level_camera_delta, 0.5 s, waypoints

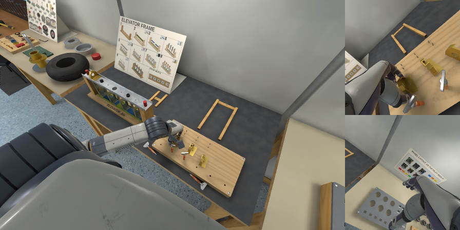R 580 143 -54, 0 100 0, 56 0 83, 96, tips 15 -12 123, 21 106 124, 4 106 125, -13 107 122, -28 104 102. L 15 650 361, -1 100 -2, -63 -2 -78, 27, tips 15 -17 124, 15 -75 125, 7 -44 70, -9 -40 62, -20 -39 56. Base. Camera 699, 0 79 62, 100 0 0

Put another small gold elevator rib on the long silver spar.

L492477506500500500485t501487498i501512498m500500495r499500496l500499497 B500500500
